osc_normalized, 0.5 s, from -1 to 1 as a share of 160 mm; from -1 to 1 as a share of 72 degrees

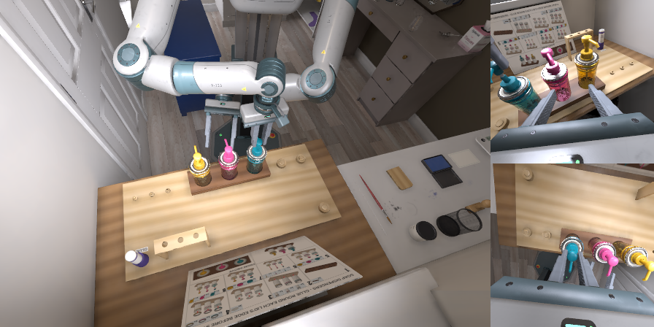R 528 -24 1045, 0 0 -100, 26 -96 0, 24. L 486 -161 955, 84 -9 -53, -11 -99 -1, 82. Base. Camera 961 -114 1656, -49 6 -87, 2 100 5

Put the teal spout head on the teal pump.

[-0.003, 0.003, -0.044, 0.000, 0.000, 0.000, 0.99, 0.000, 0.000, 0.000, 0.000, 0.000, 0.000, -0.28, 0.000, 0.000, 0.000]
